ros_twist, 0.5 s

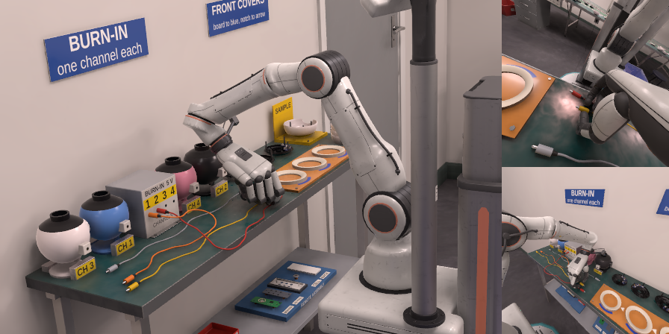R 477 -108 797, -2 -19 -98, -99 13 0, 7, tips 24 46 154, 25 87 156, 9 62 105, -14 57 93, -30 55 85. Base. Camera -492 1557 1537, 49 -82 -31, -87 -49 -7

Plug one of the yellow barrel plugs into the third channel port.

twist: {linear: {x: 0.000, y: 0.000, z: 0.000}, angular: {x: 0.00, y: 0.00, z: 0.00}}
gripper: {position: 0.000}
thumb: {thumb_x: 0.000, thumb_y: 0.010, thumb_z: 0.000}
index: {index_x: 0.000, index_y: -0.012, index_z: 0.000}
middle: {middle_x: 0.000, middle_y: 0.000, middle_z: 0.000}
ring: {ring_x: 0.000, ring_y: 0.000, ring_z: 0.000}
little: {little_x: 0.000, little_y: 0.000, little_z: 0.000}
cmd_vel: {linear: {x: 0.000, y: 0.000}, angular: {z: 0.000}}
